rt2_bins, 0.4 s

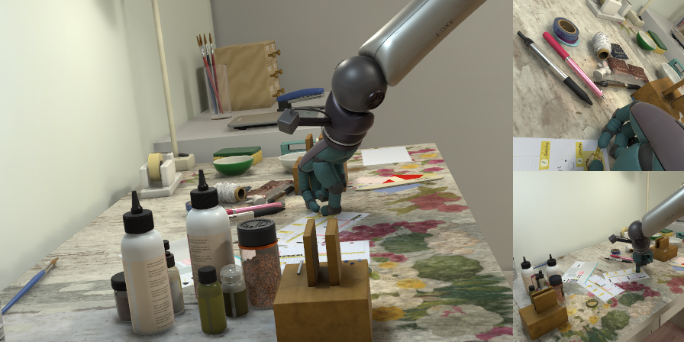R 371 603 -4, 0 0 -100, 91 41 0, 6, tips 17 32 107, 18 62 108, 7 44 75, -10 40 66, -21 39 59. Camera -756 688 300, 98 1 -19, -1 -99 -12

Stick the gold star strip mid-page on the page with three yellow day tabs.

0 129 128 129 128 128 128 238 128 128 128 128 128 128 128 128 128 128 128 128 128 128 128
